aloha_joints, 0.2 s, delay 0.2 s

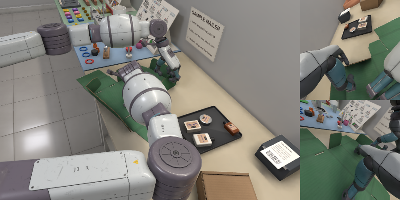R joints 121 36 -93 102 57 -54 55, 805 10 -3, -1 10 -99, 92 40 3, 119, tips 22 -45 129, 30 160 130, 7 162 131. L joints 121 9 -78 43 99 -72 -46, 966 -39 47, -3 13 -99, -24 96 13, 24, tips 24 -26 133, 25 -87 134, 9 -54 93. Torso joints 274. Base. Camera 285 -591 690, 53 51 -68, 73 -69 6
[2.110, 0.165, -1.367, 0.749, 1.728, -1.259, -0.810, 0.20, 0.024, -0.026, 0.133, 0.025, -0.087, 0.134, 0.009, -0.054, 0.093, 2.105, 0.635, -1.629, 1.786, 0.999, -0.950, 0.955, 1.00, 0.022, -0.045, 0.129, 0.030, 0.160, 0.130, 0.007, 0.162, 0.131, 0.274, 0.000, 0.000, 0.000]

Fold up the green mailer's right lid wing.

[2.071, 0.189, -1.390, 0.737, 1.744, -1.228, -0.859, 0.21, 0.024, -0.026, 0.133, 0.025, -0.087, 0.135, 0.009, -0.054, 0.093, 2.081, 0.645, -1.633, 1.791, 0.946, -0.921, 0.981, 1.00, 0.019, -0.036, 0.135, 0.030, 0.159, 0.131, 0.003, 0.156, 0.134, 0.274, 0.000, 0.000, -0.001]
